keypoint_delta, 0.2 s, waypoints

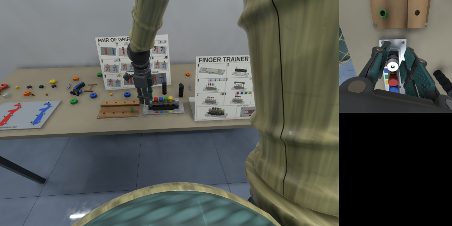R -119 434 523, -1 100 0, 26 0 97, 30. Base. Head -17 46. Camera 512, 0 72 70, 100 0 0

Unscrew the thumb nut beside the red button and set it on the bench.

R504500507486501522515500483 B500500500
